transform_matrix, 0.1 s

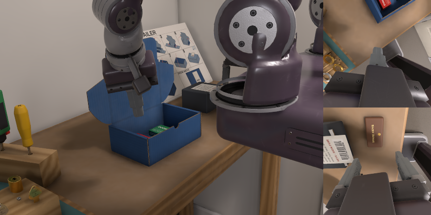R 390 -331 955, 4 4 -100, -98 -18 -5, 84. L 312 200 1058, 24 -34 -91, -65 -75 11, 0. Base. Camera -181 642 1300, 65 -68 -35, -73 -68 -5
right matrix: 0.185 -0.982 0.044 0.390 -0.982 -0.184 0.038 -0.331 -0.030 -0.050 -0.998 0.955; gripper: 0.084
left matrix: 0.721 -0.649 0.244 0.312 -0.563 -0.753 -0.340 0.200 0.404 0.108 -0.908 1.058; gripper: 0.000
base: 0.000 0.000 0.000

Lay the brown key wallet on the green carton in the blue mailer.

right matrix: 0.021 -0.997 0.080 0.398 -1.000 -0.021 0.001 -0.340 0.001 -0.080 -0.997 0.948
left matrix: 0.720 -0.649 0.244 0.312 -0.563 -0.753 -0.340 0.200 0.405 0.107 -0.908 1.058
